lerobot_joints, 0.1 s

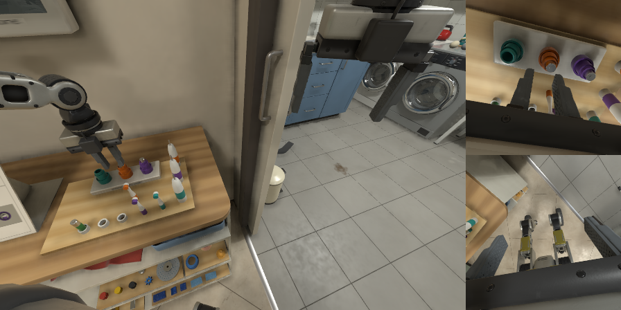R joints 129 28 -102 97 -55 93 -114, 394 -89 1169, 0 0 -100, 0 -100 0, 110. L joints -29 111 9 106 103 -65 52, 375 427 943, 0 0 -100, 52 -85 0, 28. Torso joints 427. Base. Camera 120 17 1303, 70 15 -70, 21 -98 0
{"right_j1.pos": 129.1, "right_j2.pos": 28.0, "right_j3.pos": -102.0, "right_j4.pos": 97.1, "right_j5.pos": -55.3, "right_j6.pos": 93.3, "right_j7.pos": -113.5, "right_grip.pos": 100, "left_j1.pos": -28.9, "left_j2.pos": 110.8, "left_j3.pos": 9.5, "left_j4.pos": 105.9, "left_j5.pos": 103.2, "left_j6.pos": -65.4, "left_j7.pos": 51.6, "left_grip.pos": 25, "t1.pos": 427.1, "forward.pos": 0.0, "left.pos": 0.0, "turn_left.pos": 0.0}

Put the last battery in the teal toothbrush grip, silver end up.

{"right_j1.pos": 129.1, "right_j2.pos": 28.1, "right_j3.pos": -102.0, "right_j4.pos": 97.1, "right_j5.pos": -55.3, "right_j6.pos": 93.3, "right_j7.pos": -113.5, "right_grip.pos": 100, "left_j1.pos": -16.4, "left_j2.pos": 103.9, "left_j3.pos": 1.5, "left_j4.pos": 111.0, "left_j5.pos": 97.6, "left_j6.pos": -71.2, "left_j7.pos": 53.6, "left_grip.pos": 25, "t1.pos": 427.0, "forward.pos": 0.0, "left.pos": 0.0, "turn_left.pos": 0.0}
